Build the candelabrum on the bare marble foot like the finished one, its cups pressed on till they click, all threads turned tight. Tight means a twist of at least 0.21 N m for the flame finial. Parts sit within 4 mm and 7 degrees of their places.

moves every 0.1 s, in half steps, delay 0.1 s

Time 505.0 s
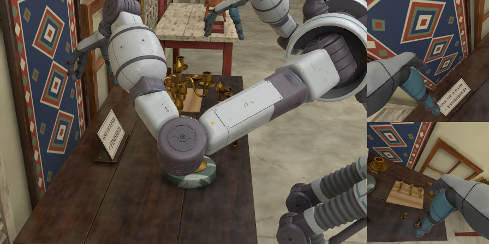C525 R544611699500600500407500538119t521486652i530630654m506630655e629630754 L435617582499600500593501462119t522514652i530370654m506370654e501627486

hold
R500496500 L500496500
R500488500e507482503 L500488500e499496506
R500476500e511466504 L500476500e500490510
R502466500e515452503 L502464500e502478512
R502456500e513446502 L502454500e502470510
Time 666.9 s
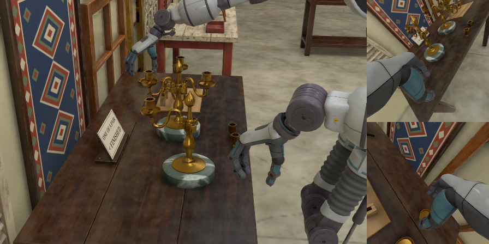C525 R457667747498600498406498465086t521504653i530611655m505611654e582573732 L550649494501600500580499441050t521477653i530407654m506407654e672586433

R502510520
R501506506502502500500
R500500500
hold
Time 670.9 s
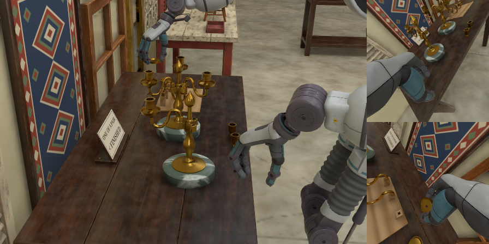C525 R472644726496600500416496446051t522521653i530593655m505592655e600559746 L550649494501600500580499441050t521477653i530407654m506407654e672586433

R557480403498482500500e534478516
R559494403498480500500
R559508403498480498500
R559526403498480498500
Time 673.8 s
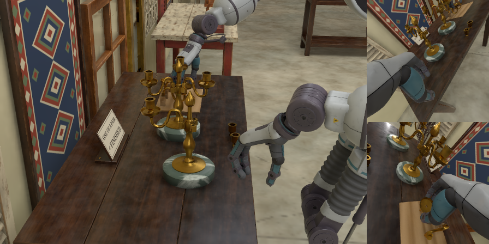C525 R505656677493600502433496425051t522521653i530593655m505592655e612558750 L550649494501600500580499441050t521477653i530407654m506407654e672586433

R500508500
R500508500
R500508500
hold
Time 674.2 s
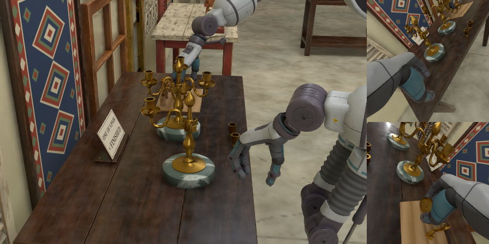C525 R505658677493600502433496425051t522521653i530593655m505592655e612559750 L550649494501600500580499441050t521477653i530407654m506407654e672586433

hold
hold
R500504498
R500508498
R500510500
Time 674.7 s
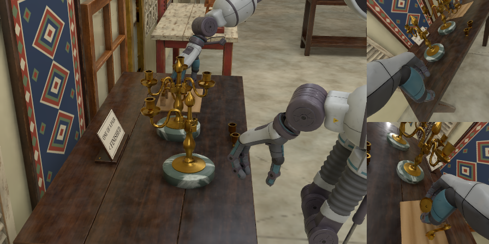C525 R504658677493600502433496425051t521521653i530593655m505592655e612559750 L550649494501600500580499441050t521477653i530407654m506407654e672586433

R498510500
R498508500
R500508500
hold
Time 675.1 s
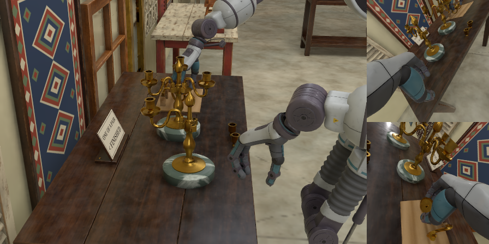C525 R504660676493600502434496425050t521521653i530592655m505592655e611560749 L550649494501600500580499441050t521477653i530407654m506407654e672586433

hold
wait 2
Rt500508499i499496499m501496499
R500500500500502500500t500502500i500499500m500499500
R500500500500500500500t500499500i500501500m500501500
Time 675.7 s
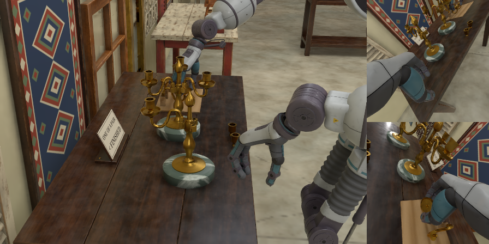C525 R504661676493600502433496425049t522522653i530592655m505591655e611560749 L550649494501600500580499441050t521477653i530407654m506407654e672586433

R500500500500498500500
Rt500499500i500501500m500501500
R500496500500502500500i500501500m500501500
R502482500500502500500t500497500i500504500m500504500
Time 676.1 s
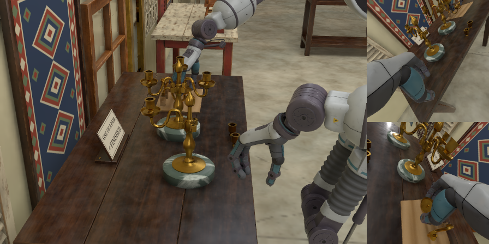C525 R504661677493600502434496425053t521520653i530593655m505593655e611560749 L550649494501600500580499441050t521477653i530407654m506407654e672586433

R508464500500496500500t500493500i500508500m500508500
R536454505500482498500t500492500i500508500m500509500
R567456509500468498500t500495500e544464518
R590464513500460498500t500499500m500502500
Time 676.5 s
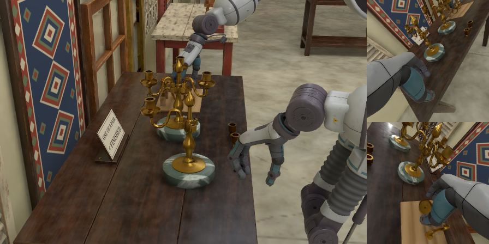C525 R509654677493600502439497421067t521513653i530601655m505601655e617556752 L550649494501600500580499441050t521477653i530407654m506407654e672586433

R600470509500458498500t500501500
R607476506499458496500
R611478503499460496500
R614480498499462496500
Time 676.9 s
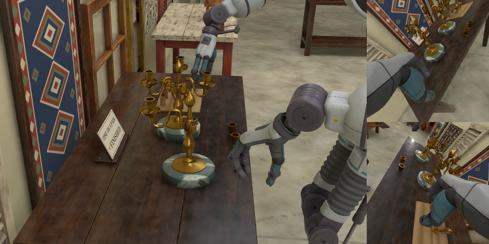C525 R526649679493600500460497408068t521513653i530602655m505602655e627551754 L550649494501600500580499441050t521477653i530407654m506407654e672586433

R617480492499462496500
R617482485499464496500
R614482478499468496500
R612482466499472496500
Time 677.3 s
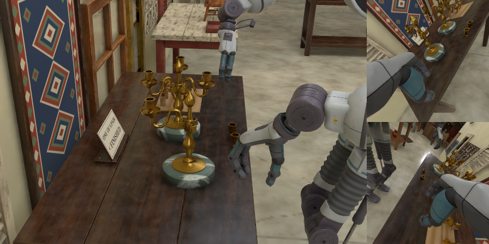C525 R551644677494600499487498401068t521513653i530602655m505602655e643544756 L550649494501600500580499441050t521477653i530407654m506407654e672586433

R605482453499476496500
R596484437501480496500
R581488421501484496500
R557490405499490496500
